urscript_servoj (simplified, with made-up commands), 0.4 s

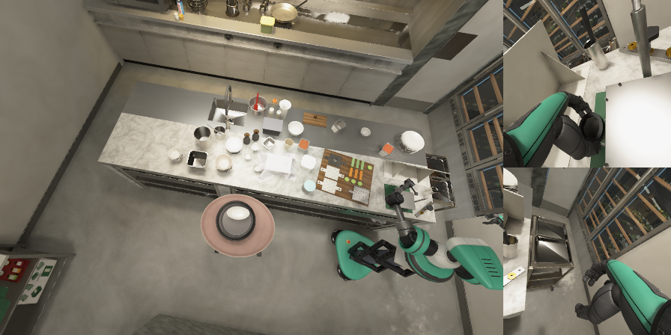R joints 80 78 -60 115 65 -89 56, 460 -361 355, -1 0 -100, 92 -39 -1, 43, tips 15 18 124, 24 76 125, 6 76 125, -10 41 66, -21 39 60. L joints 82 34 -104 69 98 -34 -12, 597 123 91, -1 1 -100, -73 68 1, 51, tips 15 -10 124, 24 -76 125, 6 -75 125, -10 -43 55, -22 -42 51. Torso joints 448. Base. Camera -588 1242 1925, 35 12 -93, 45 -89 5
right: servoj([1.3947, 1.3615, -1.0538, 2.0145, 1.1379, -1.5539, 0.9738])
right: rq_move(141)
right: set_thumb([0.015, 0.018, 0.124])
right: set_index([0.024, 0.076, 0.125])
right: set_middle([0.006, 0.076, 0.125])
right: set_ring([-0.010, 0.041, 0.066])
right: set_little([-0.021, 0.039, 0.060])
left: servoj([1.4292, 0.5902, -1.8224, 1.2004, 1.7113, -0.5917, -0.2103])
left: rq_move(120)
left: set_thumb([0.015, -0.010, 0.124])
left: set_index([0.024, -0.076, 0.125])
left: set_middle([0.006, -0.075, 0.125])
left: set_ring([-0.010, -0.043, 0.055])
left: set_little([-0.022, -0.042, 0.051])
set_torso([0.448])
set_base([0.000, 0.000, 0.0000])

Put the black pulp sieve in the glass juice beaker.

right: set_thumb([0.015, 0.018, 0.125])
right: set_index([0.024, 0.075, 0.125])
right: set_ring([-0.010, 0.040, 0.065])
left: servoj([1.4091, 0.5808, -1.8197, 1.1830, 1.7080, -0.5781, -0.2202])
left: rq_move(113)
left: set_thumb([0.015, -0.009, 0.124])
left: set_index([0.024, -0.078, 0.125])
left: set_middle([0.006, -0.077, 0.125])
left: set_ring([-0.010, -0.044, 0.055])
